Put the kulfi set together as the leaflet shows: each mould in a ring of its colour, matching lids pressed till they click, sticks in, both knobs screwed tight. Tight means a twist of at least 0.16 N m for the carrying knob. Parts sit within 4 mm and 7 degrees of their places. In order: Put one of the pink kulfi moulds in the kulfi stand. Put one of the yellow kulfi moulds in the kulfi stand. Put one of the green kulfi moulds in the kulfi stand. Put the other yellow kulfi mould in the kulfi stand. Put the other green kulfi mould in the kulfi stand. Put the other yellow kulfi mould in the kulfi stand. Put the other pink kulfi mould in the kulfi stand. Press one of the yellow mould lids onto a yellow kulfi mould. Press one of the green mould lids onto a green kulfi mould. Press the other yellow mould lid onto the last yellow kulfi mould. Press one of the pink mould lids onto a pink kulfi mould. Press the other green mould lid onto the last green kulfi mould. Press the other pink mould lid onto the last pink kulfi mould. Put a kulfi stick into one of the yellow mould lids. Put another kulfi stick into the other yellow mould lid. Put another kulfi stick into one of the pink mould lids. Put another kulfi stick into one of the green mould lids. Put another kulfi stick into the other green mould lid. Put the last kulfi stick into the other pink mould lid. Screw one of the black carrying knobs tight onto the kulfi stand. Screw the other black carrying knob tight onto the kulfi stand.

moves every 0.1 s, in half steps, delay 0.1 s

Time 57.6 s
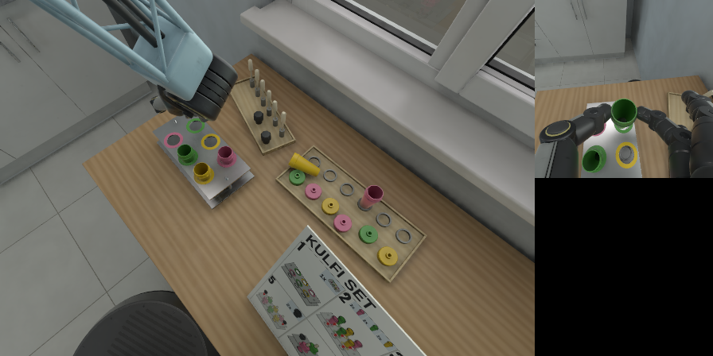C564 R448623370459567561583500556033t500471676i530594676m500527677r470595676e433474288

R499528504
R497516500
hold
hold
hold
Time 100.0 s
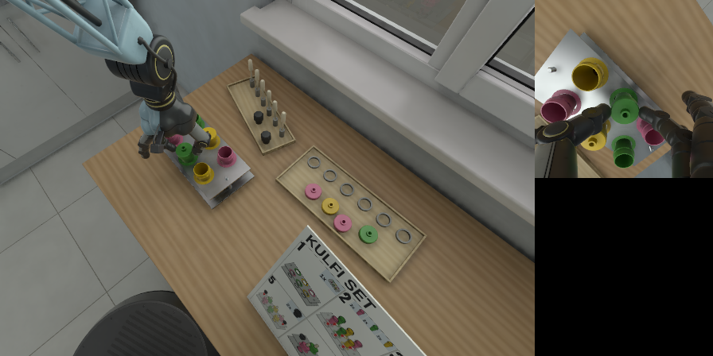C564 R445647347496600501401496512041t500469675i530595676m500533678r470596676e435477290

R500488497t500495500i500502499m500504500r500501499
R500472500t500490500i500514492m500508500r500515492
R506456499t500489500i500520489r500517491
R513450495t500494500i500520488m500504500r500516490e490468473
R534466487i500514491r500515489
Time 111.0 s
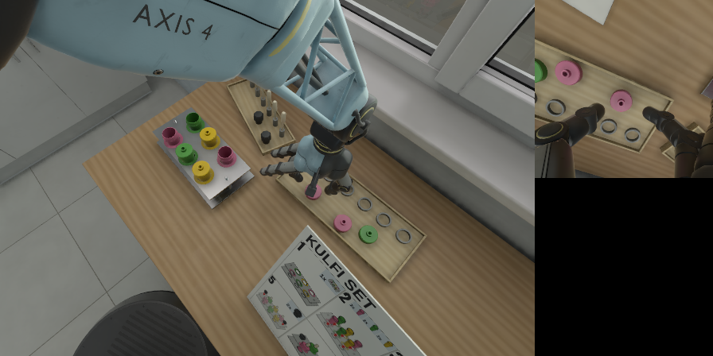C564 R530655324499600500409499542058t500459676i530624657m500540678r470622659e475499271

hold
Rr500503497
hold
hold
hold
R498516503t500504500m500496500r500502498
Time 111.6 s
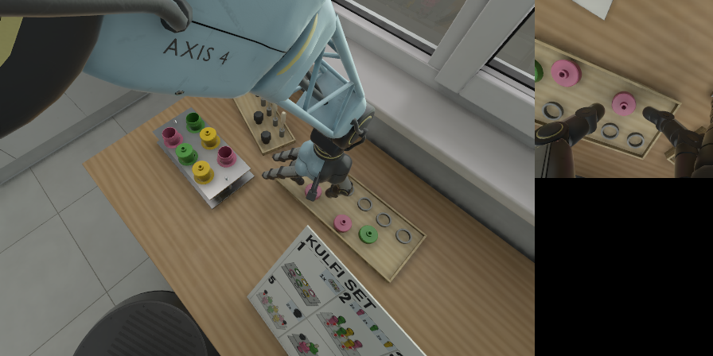C564 R530658324500600500409500542058t500459676i530624657m500540678r470622659e476501272

R498532506t500506500m500495500
R499538504m500495500
R502530501t500506500m500495500r500503497
R501518498t500506500m500495500
R500506500t500506500m500495500
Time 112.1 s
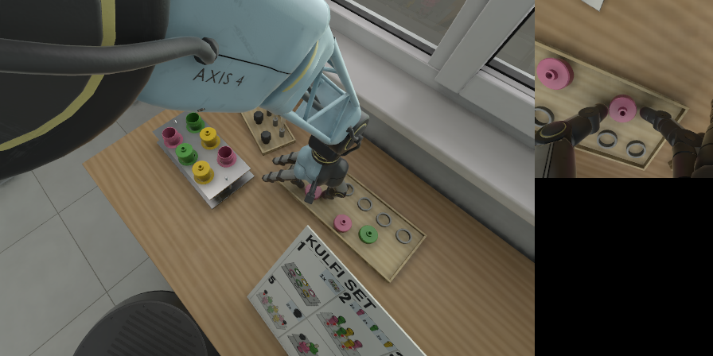C564 R530665325500600500409500542047t500464676i530624657m500534678r470621660e477506273

Rt500506500m500495500
Rm500494500
R497506500499500502500t500507499m500494499
R497504500t500507499m500494499
R497492500t500504499m500495499
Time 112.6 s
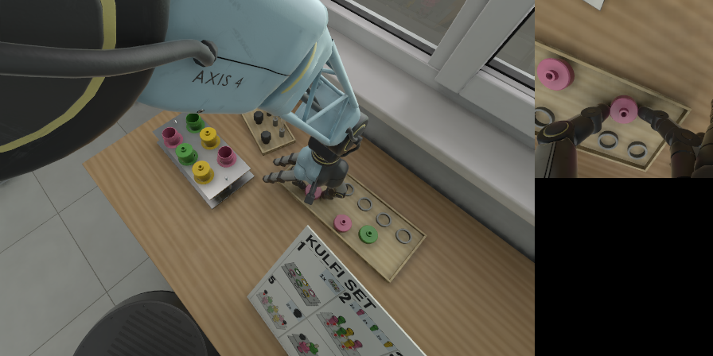C564 R530665325500600500409500542042t500466677i530624657m500532679r470621660e477506274

R494476501500502500500t500508497i500496504m500489497r500501499
R487444505500508500500t500512496i500493506m500482494r500497503
R473418510502514501500t500513496m500480494r500493505
R450404518502528501500i500492506r500492506
R428404525500540500500i500492506r500492506
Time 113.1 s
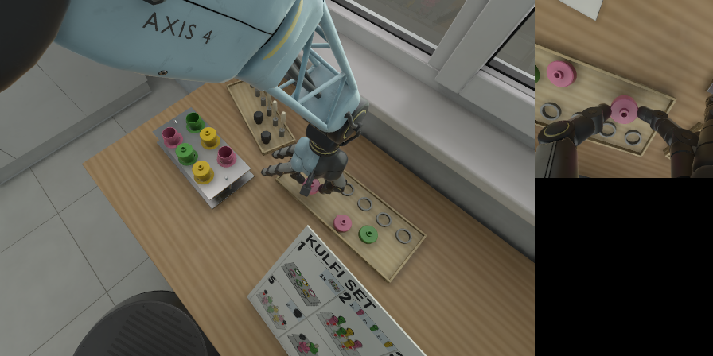C564 R527655326500600500412500547038t500469676i530619662m500530678r470617664e473497273

R407410534497552500500i500492506r500492505e403418532
R394420538499558502500i500492505r500493504e396426536
R390446540499560502500i500492505r500496502e402444538
R390472540499562502500i500492505r500494503
R389492541499562502500i500492504r500493504
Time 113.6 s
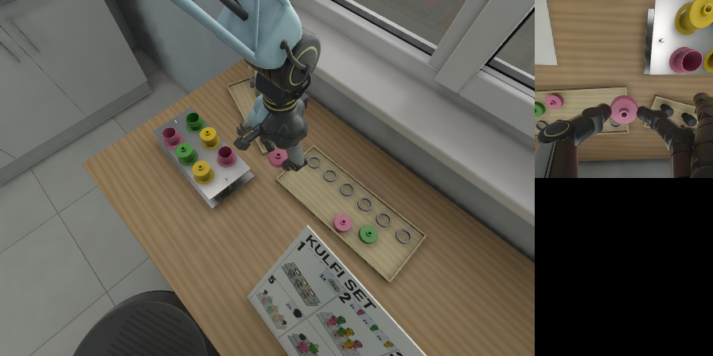C564 R506634333501600501438500578037t500469676i530608670m500530678r470606671e449477279

R392496541499560502500
R401498535499554502500i500496502r500495503
R417502529499546502500i500495502
R439514523499534502500
R460524515499522502500
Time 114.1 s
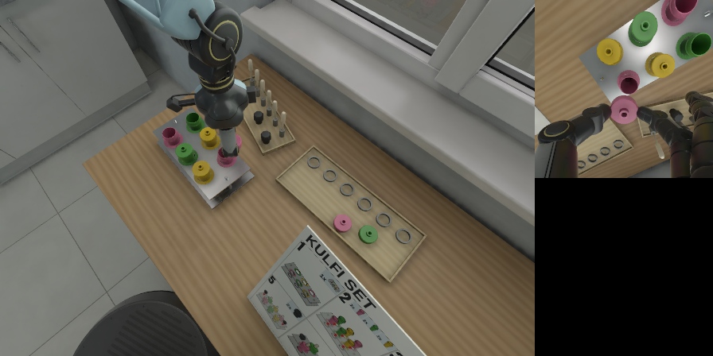C564 R477632344500600500491500600037t500469676i530599675m500530678r470598675e428473289

R481530506
R494528501500502500500
R500516500
hold
hold
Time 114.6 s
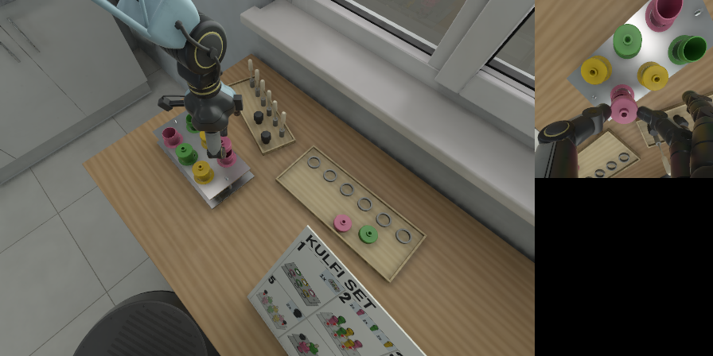C564 R471638346500600499501501600037t500469676i530595676m500530678r470597676e426476294

R501500498
hold
hold
R501512496502502501500
R503524492500502503500
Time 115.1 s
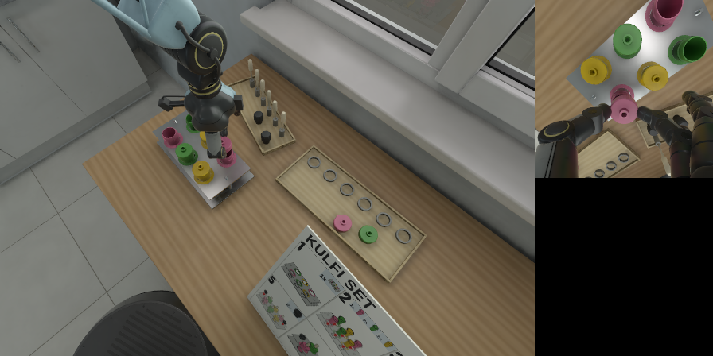C564 R471638346500600500501500600037t500469676i530595676m500530678r470597676e426476294

R505530493
R501528498
R498522499
R500518500
R500512500
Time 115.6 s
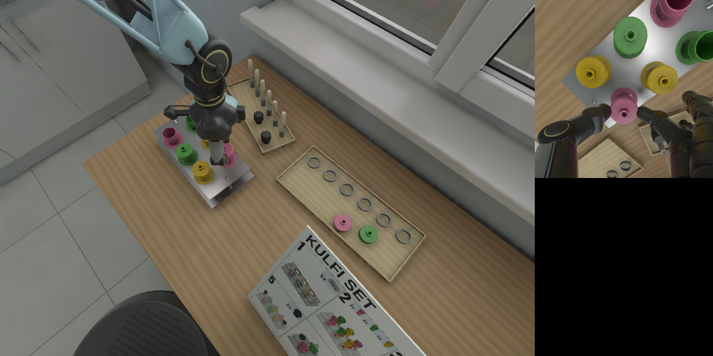C564 R472645345499600500502500600037t500469676i530595676m500530678r470597676e430480296

R500508500
hold
R500506500
hold
hold
Rt500515496i500501500m500477493r500501499
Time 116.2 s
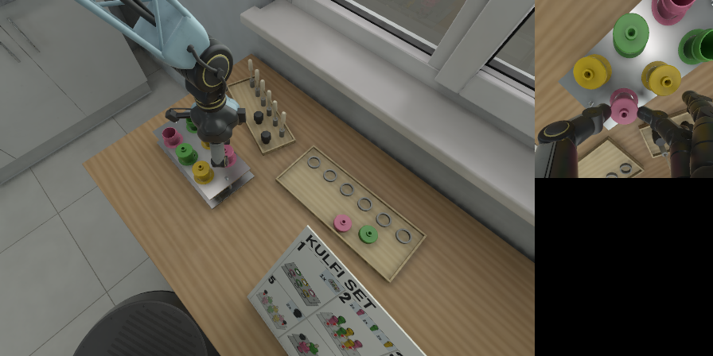C564 R472646345499600500502500600038t500469676i530595676m500530678r470597676e430481296

R500508500t500523492i500503499m500464486r500502498
R500512500t500527489i500501499m500459481r500501499
R500516500t500528489i500499500m500458481r500498500
R499518502r500497501
R499520502i500499501m500459482
R499520502
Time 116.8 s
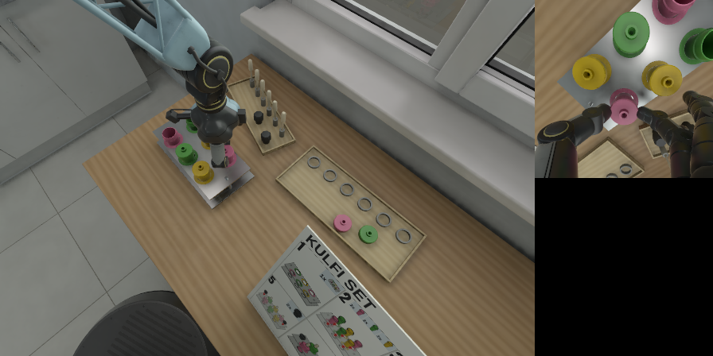C564 R472647345499600500502500600036t500469675i530596675m500529677r470596675e431482297

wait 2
R498510499t500514496m500478493
R498502499t500500501m500499500
R499502502t500499500m500500501
Rt500499500m500499500
R500504500m500499500
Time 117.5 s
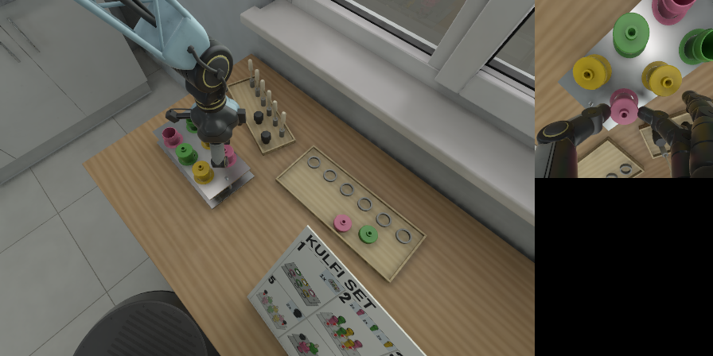C564 R472647345499600500502500600040t500468676i530595676m500531678r470596675e430481296

R500500500t500499499m500500499
R500484500t500496499i500502499m500504499r500502499
R500470500t500491500i500516491m500509500r500514493e484480491
R505456496t500490500i500522487r500520488
R511450491500498500500t500494501i500522486m500505501r500519488
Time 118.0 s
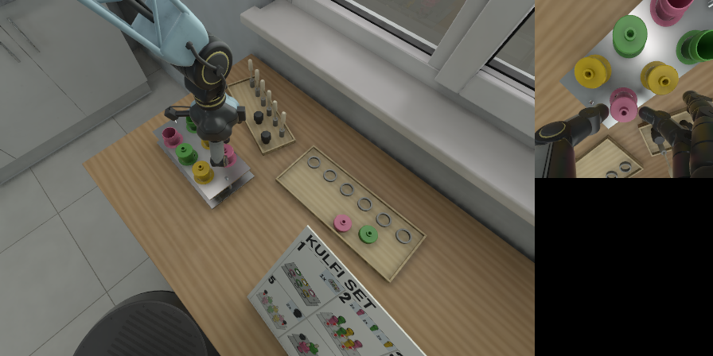C564 R472644345499600500502500600048t500464675i530599675m500535677r470599674e429479295

R533464482500496500500i500515489r500515489
R554486470500494500500i500509493r500510493
R577498457500492500500i500505495r500507495
R594500447500492500500i500503497r500504497
R602500443500490500500
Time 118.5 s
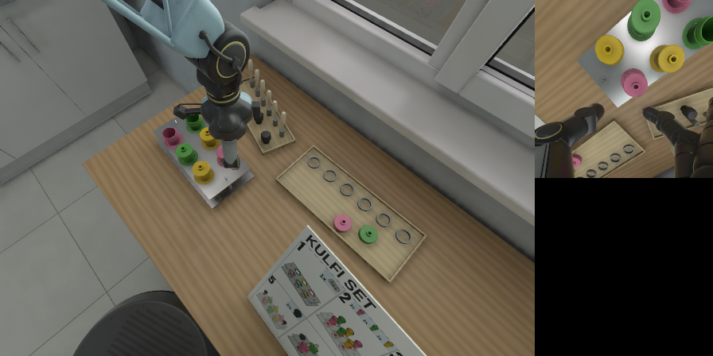C564 R483637339499600500497500600059t500458676i530623659m500540678r470623658e434475289

R605500442500490500500
R606500441500490500500e560514467
R606500441501490498500
R604502441501490498500
R605500440500490497500
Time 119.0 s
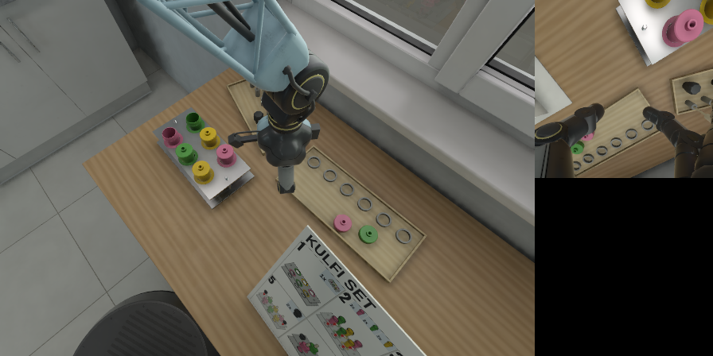C564 R510637324499600500488500599059t500458676i530624657m500540678r470624657e451479279

R606498441498490499500
R605500442500490500500
R605504442501490498500
R605512440501490498500
R601534445501490498500
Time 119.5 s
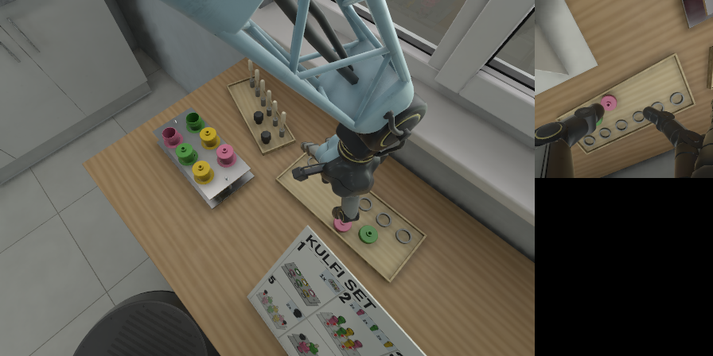C564 R535637310499600500479500598059t500458676i530624657m500540678r470624657e467486268

R594558447501492498500
R577578457501494498500
R557582469500494497500e546576494
R532566483e528556503
R513542495e514532505
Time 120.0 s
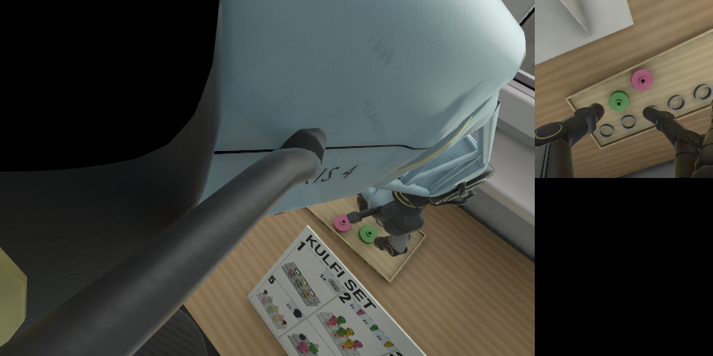C564 R561653295499600500471500596059t500458676i530624657m500540678r470624657e484504261

R503518500e505512503
Re502504501
hold
hold
hold
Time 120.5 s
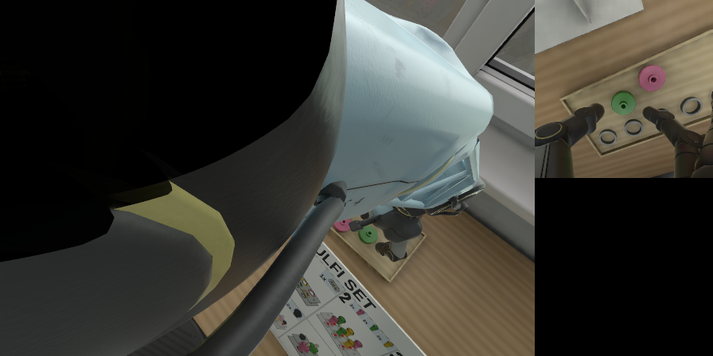C564 R562658295500600500471500596059t500458676i530624657m500540678r470624657e486508262

hold
R500516500t500503500m500496500
R500532500t500505500m500495500
R500538500m500495500
R500530500t500505500m500495500
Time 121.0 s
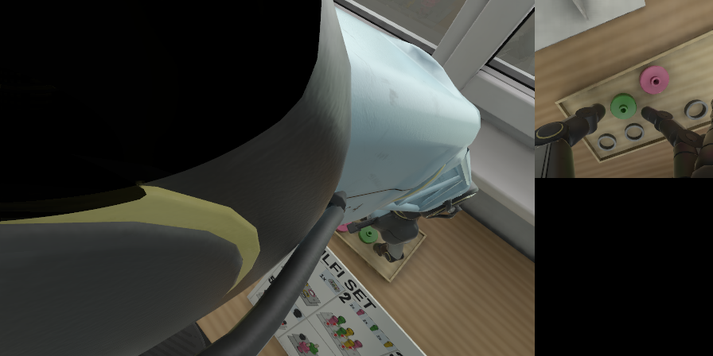C564 R562663295500600500471500596053t500460676i530624657m500536678r470624657e487511262

R498518499502500501500t500505500m500495500
Rt500505500m500495500
Rt500505500m500495500
Rt500505500m500494500
Rt500506500
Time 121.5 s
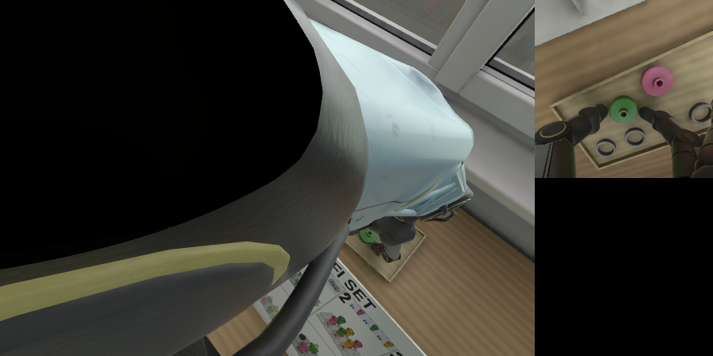C564 R563665295500600500471500596046t500464676i530624657m500533679r470624657e488513262

R499504502m500494500
R499490502t500506499m500493499
R495470504t500502499m500497499
R483436510t500505498i500498502m500491497r500499501
R468408521500502500500t500510497i500494505m500484495r500495504e457426511
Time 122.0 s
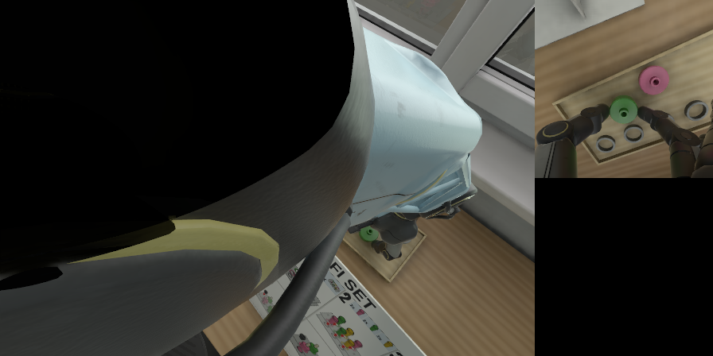C564 R562661295500600500471499596042t500466676i530624657m500531679r470624657e487511262

R443392538t500513497i500493506m500481494r500491508
R422394555500504500500t500512497i500492506
R405408565499506502500t500512497i500492506r500492506
R397430569499506502500i500492506m500481494r500492506
R393460574499504502500i500492505r500492506
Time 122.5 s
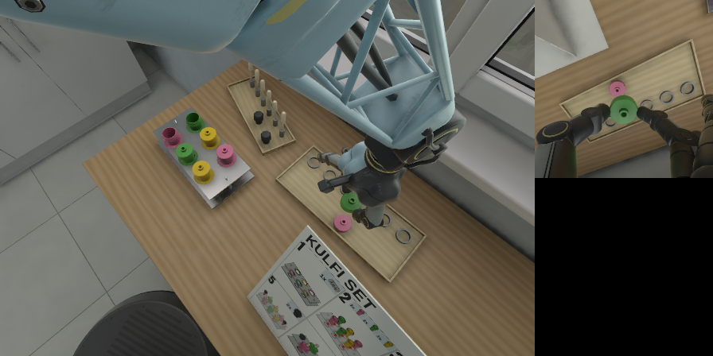C564 R546637306501600501474499596039t500467676i530615664m500530678r470615665e471488266

R393484574499504502500i500492505r500492505
R394498572499506502500i500492505r500496502
R394500572499506502500i500492505r500499500
R393498571499504502500i500492505r500497502e436484548
R396498570499504502500i500493503r500494503
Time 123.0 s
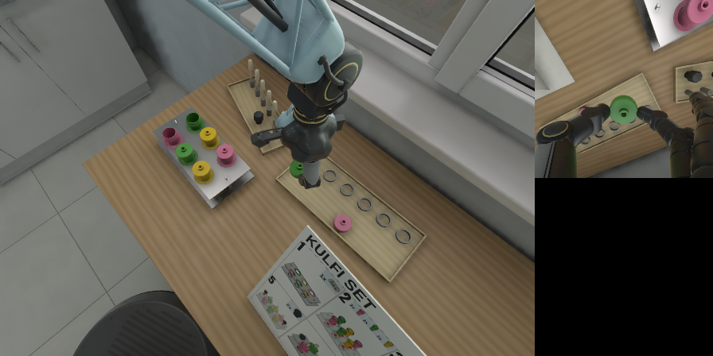C564 R515632327500600500479500598039t500467676i530602673m500529678r470606671e454479276

R396500570499506502500
R396500570
R394500572502504501500i500498501r500496501
R394500572502506501500r500496502
R396500570500506500500r500495502
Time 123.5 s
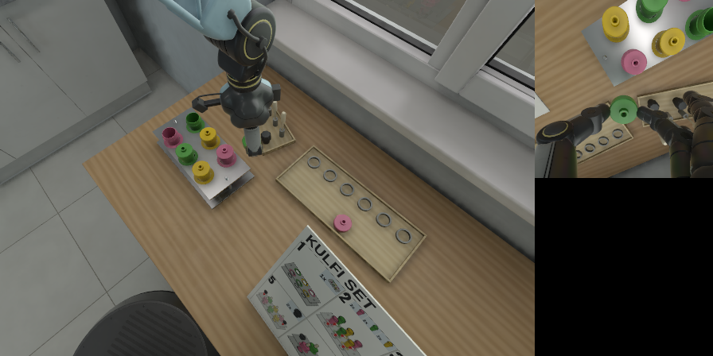C564 R488632346500600501483499599039t500467676i530596676m500529678r470598675e437476287

R396498570500504500500e428502542
R394498572500504500500e428504539
R396500570500506500500
R402500568
R413500560502504501500
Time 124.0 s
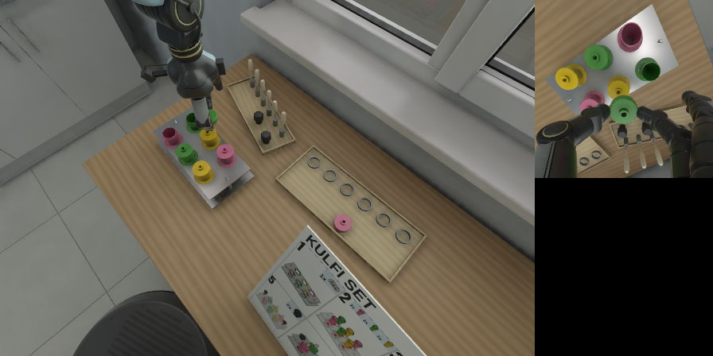C564 R460632364500600500488500599039t500467676i530595676m500529678r470594676e419477297

R433510546
R455520529
R478528516500502500500
R493530507
R500520500
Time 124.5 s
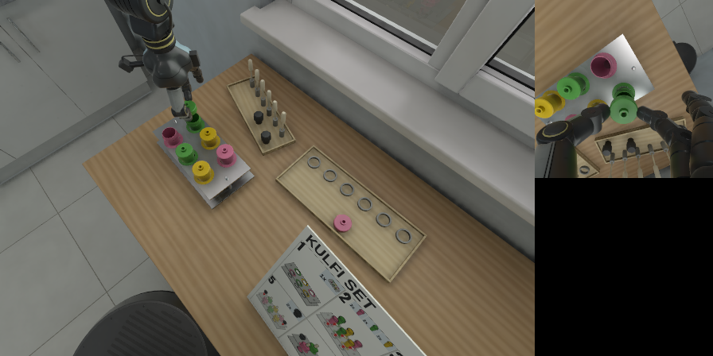C564 R447636373500600500491500600039t500467676i530595676m500529678r470594676e410480304

R501508498
hold
hold
R500512500500500503500
R501524498501500506500
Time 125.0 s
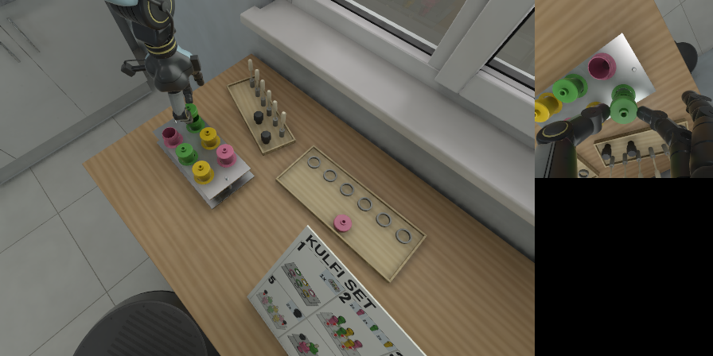C564 R447638373500600500490500600039t500467676i530595676m500529678r470594676e411482305

R503530500
R503528500
R498522499
R500516500
R500512500
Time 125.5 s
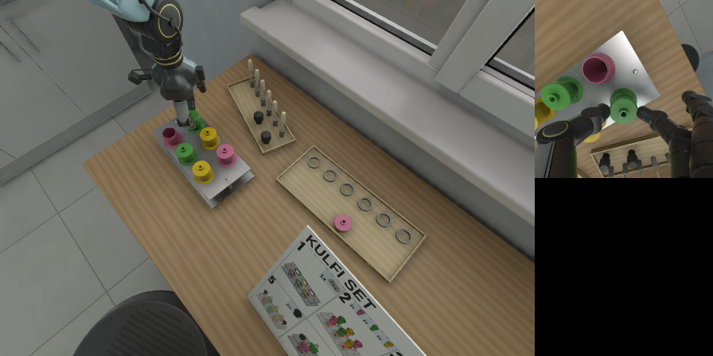C564 R447645373498600501491499600039t500467676i530595676m500529678r470594676e414486307

R500508500
hold
hold
R500504500t500519494i500502499m500471490r500503499
R500506500t500527490m500460482
R498508499t500528490i500501499m500459482r500501499
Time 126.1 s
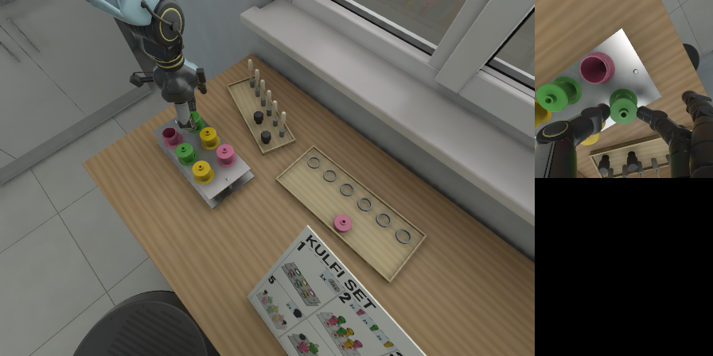C564 R447647373498600501491499600038t500468676i530595676m500529678r470596676e415487307

R498512499m500459481r500499500
R500516500i500499501
R500518500m500459482r500499501
hold
hold
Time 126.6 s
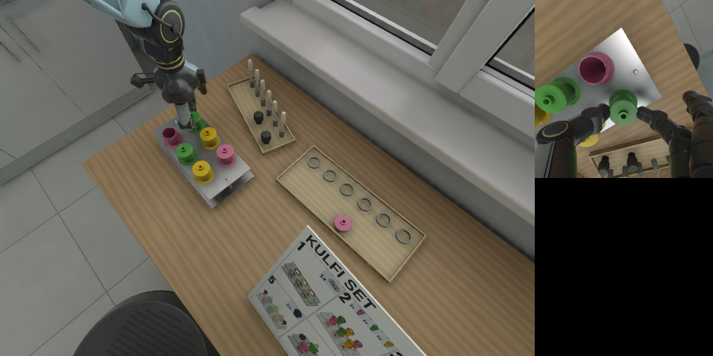C564 R447647373498600501491499600037t500468675i530596676m500528677r470595676e415488308

R500514497
hold
Rt500521493m500469488
R498506499t500507498m500489497
R498500499t500499500m500500501
hold
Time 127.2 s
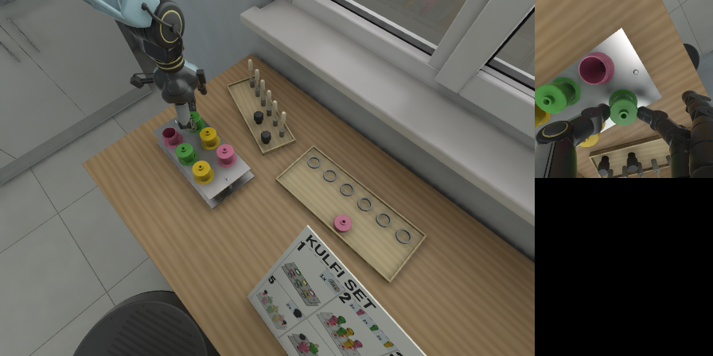C564 R447647373498600501491499600039t500468675i530595676m500530677r470595676e415488308

R501502498t500499500m500499500
Rt500499500m500499499
R500498500t500497500m500501499
R500484500t500493500i500510495m500507500r500510495
R500468500t500491500i500517491m500510500r500517491
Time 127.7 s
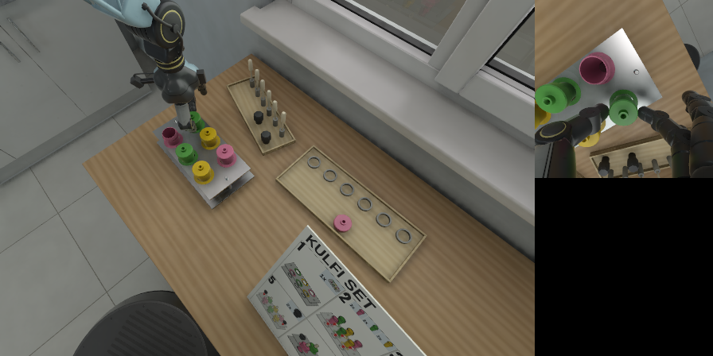C564 R447647373498600501491499600044t500465675i530595676m500532677r470595676e415488308

R505452496t500494500i500517490m500508500r500519489
R515450489500498500500i500514491m500504500r500516489e495468479
R535466476500494500500r500512491
R556488459499492502500i500508494r500510492
R581500445500488500500t500500501i500505496r500507494
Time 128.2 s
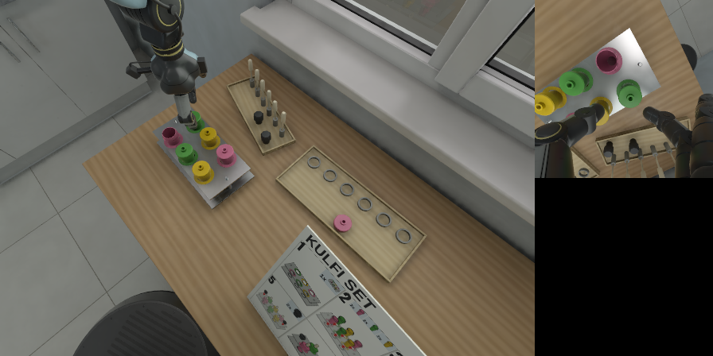C564 R451637370498600501488499599058t500458675i530614666m500540677r470619662e415481303

R595500433500486500500i500505496
R598500428500486500500i500505495r500502498
R603500428498486499500i500506494
R604500427498484499500
R601500427500484500500i500505496
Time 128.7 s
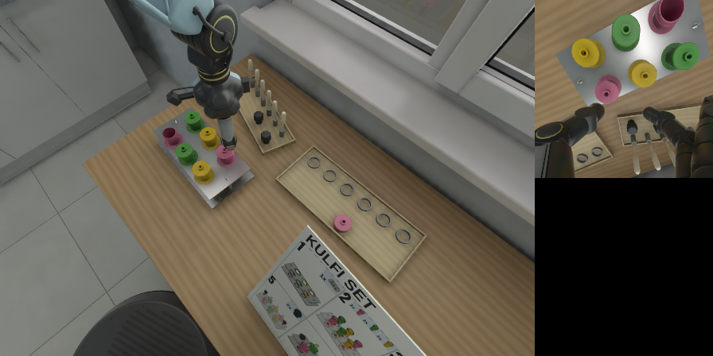C564 R477637352498600500475499597059t500458676i530619662m500540677r470624657e432479294

R602498426501486498500e560502457
R604500427501486498500e556504459
R603500429498486499500i500504496e560508457
R603500428498486499500e563510454
R601500427500486500500e561512453
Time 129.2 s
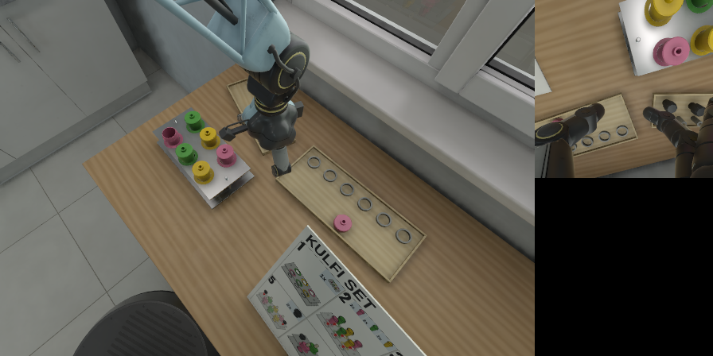C564 R504637333499600500462499592058t500458676i530622659m500540677r470624657e449479282

R600502426501484498500i500504496
R603502428500484497500
R603510428498486499500
R600528429500486500500
R593554431501486498500
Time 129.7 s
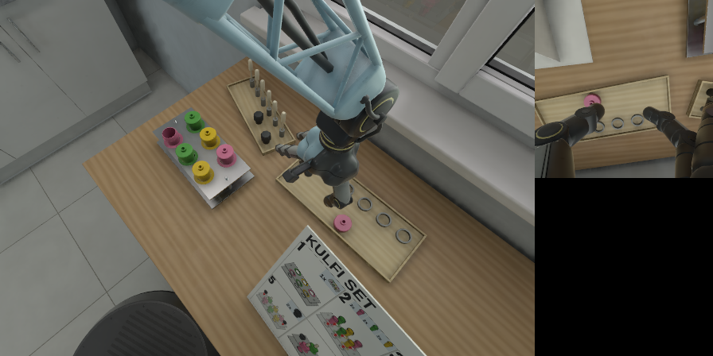C564 R531639314499600500449500586058t500458676i530621660m500540677r470624657e465484269

R578576443501488498500
R557584462500492497500
R532570479500496497500
R513546492
R502520497
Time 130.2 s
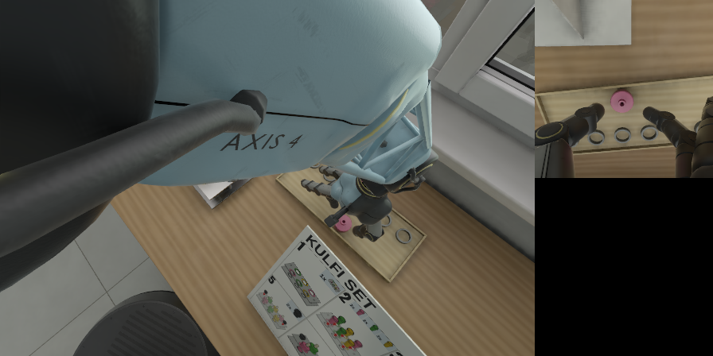C564 R547657303499600500442500581058t500458676i530621660m500540677r470624657e481500263

hold
hold
hold
R499514502t500502500i500503497m500499501
R499530502t500506500m500496501
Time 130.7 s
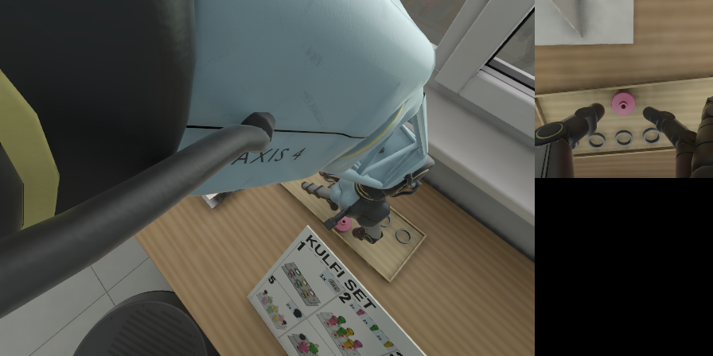C564 R547658302500600500442500582058t500458676i530621660m500540677r470624657e482502263

R500538500
R500530500t500506500m500495500
R500516500t500506500m500494500
Rt500506500m500494500
Rt500506500
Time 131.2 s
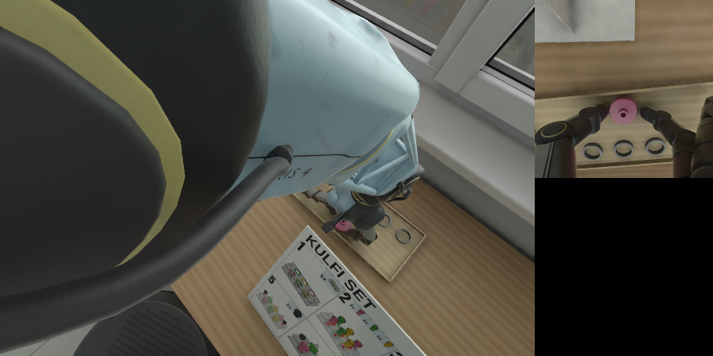C564 R547665302500600500442500582048t500464676i530620661m500535678r470624657e483507264

R500506500t500506500m500494500
Rt500507499
R500504500t500507499m500494499
R500490500t500503499m500497499
R497468500t500505498i500503497m500491497r500498502e487474501
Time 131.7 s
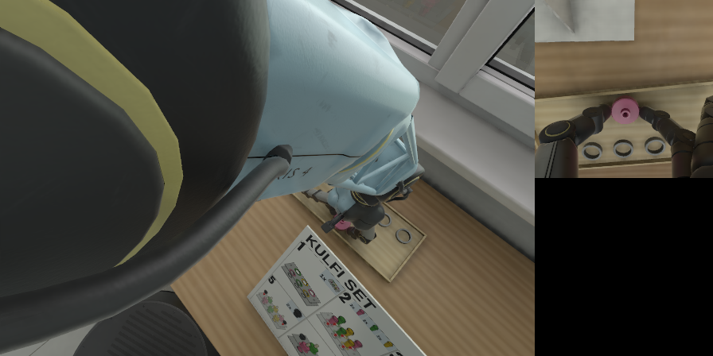C564 R547665303500600500442500581041t500469676i530620661m500533679r470624657e483507264

R483432510501502498500t500509497i500499501m500484495r500493506e469444502
R462406519500504500500t500512496i500495504m500480494e453422503
R435392532500508500500t500512496i500493505r500492506e434408509
R413394543499512502500i500492506r500492506
R396410553499514502500i500492506r500492506
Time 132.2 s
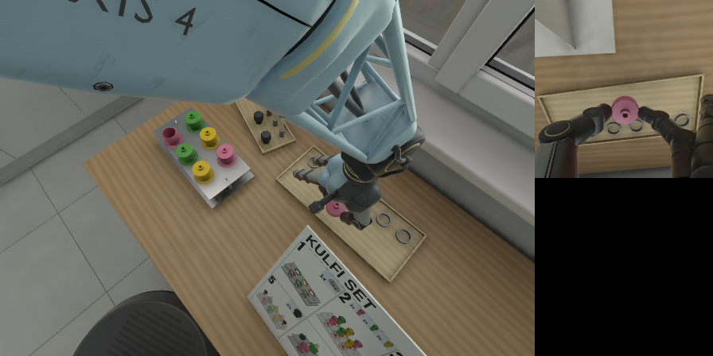C564 R538644307501600501446500584038t500470676i530614666m500532678r470616664e474491265

R386432559499514502500i500492505r500492505
R384462559499514502500i500495503r500492505
R382486558499514502500i500498501r500492505
R384498559499516502500i500496502r500492505
R386500559499516502500r500492504
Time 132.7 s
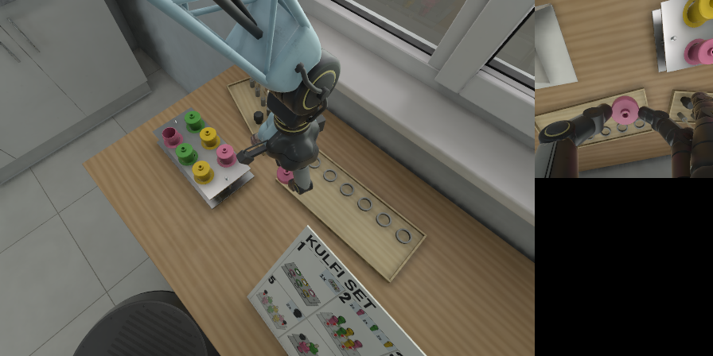C564 R508632322501600501457500590038t500470675i530606671m500532678r470605672e453474272

R385500558499514502500e429486545
R385500558499514502500i500496502e427488544
R384500559499514502500i500496502r500496502e426490541
R387500559500514503500e429490538
R385500558502514501500i500497501r500497501e427492536
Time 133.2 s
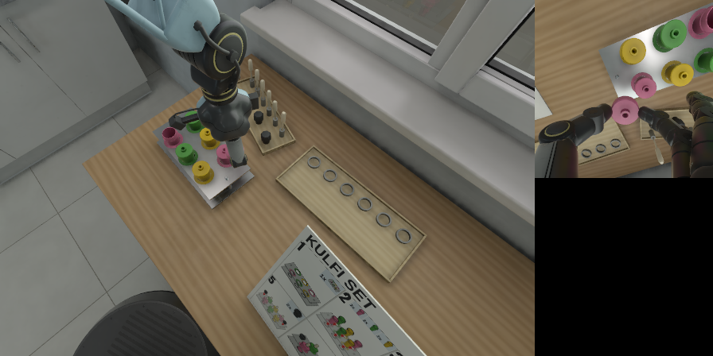C564 R477632338500600500470500596038t500470675i530600674m500532678r470596676e434470284

R386498559500514500500e427494534
R385500558500514500500i500497501
R386500556499514502500
R393500554500514500500
R402502551500512500500
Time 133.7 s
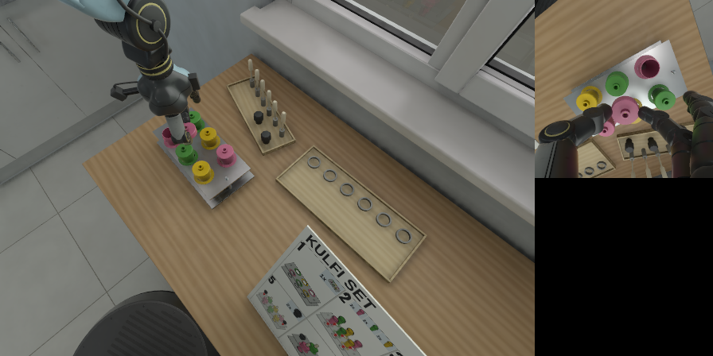C564 R447632353500600500483500599038t500470675i530596676m500532678r470594676e414469293

R423510539502510501500
R450518526502506501500
R476528513
R492530504
R499520502
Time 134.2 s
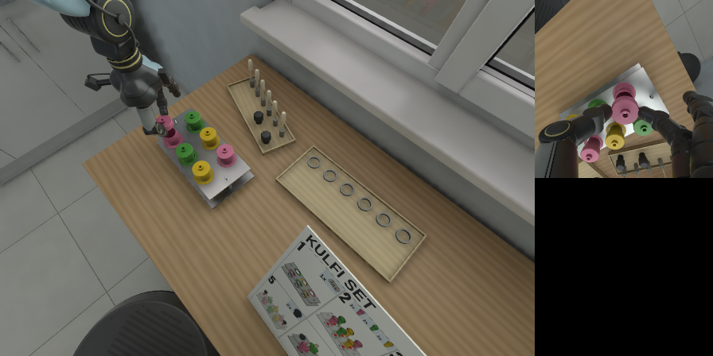C564 R432637360500600500490500599038t500470675i530596676m500532678r470594676e403472299

hold
R501500498
R501500498500502500500
hold
R500500500
